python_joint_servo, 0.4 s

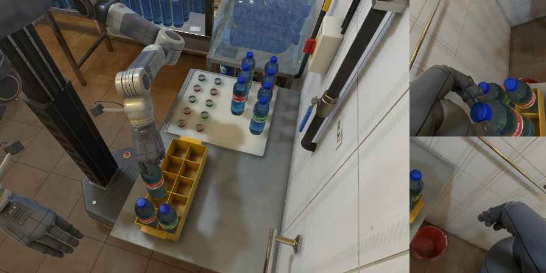R joints 88 63 -50 109 69 -97 2, 400 -431 357, 0 0 -100, 100 0 0, 96, tips 15 -12 123, 21 106 124, 4 106 125, -13 107 122, -28 104 102. L joints -8 74 -63 74 53 -75 21, 489 -185 307, -1 0 -100, -61 79 0, 21, tips 15 -29 124, 24 -64 125, 5 -65 125, -10 -43 56, -22 -42 51. Torso joints 730. Base. Camera 790 -457 995, -23 51 -83, 92 40 -1
right.servo_j([1.541, 1.106, -0.867, 1.900, 1.206, -1.690, 0.036])
right.gripper.move(0.096)
right.move_thumb(0.015, -0.012, 0.123)
right.move_index(0.021, 0.106, 0.124)
right.move_middle(0.004, 0.106, 0.125)
right.move_ring(-0.013, 0.107, 0.122)
right.move_little(-0.028, 0.104, 0.102)
left.servo_j([-0.131, 1.289, -1.108, 1.287, 0.925, -1.305, 0.360])
left.gripper.move(0.021)
left.move_thumb(0.015, -0.029, 0.124)
left.move_index(0.024, -0.064, 0.125)
left.move_middle(0.005, -0.065, 0.125)
left.move_ring(-0.010, -0.043, 0.056)
left.move_little(-0.022, -0.042, 0.051)
torso.move(0.730)
base.move(0.000, 0.000, 0.000)

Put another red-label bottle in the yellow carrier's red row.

right.servo_j([1.542, 1.106, -0.866, 1.900, 1.207, -1.691, 0.036])
left.servo_j([-0.152, 1.296, -1.103, 1.270, 0.931, -1.297, 0.348])
left.gripper.move(0.006)
left.move_thumb(0.018, -0.061, 0.111)
left.move_index(0.021, -0.047, 0.119)
left.move_middle(0.005, -0.049, 0.118)
left.move_ring(-0.010, -0.042, 0.056)
left.move_little(-0.022, -0.041, 0.051)
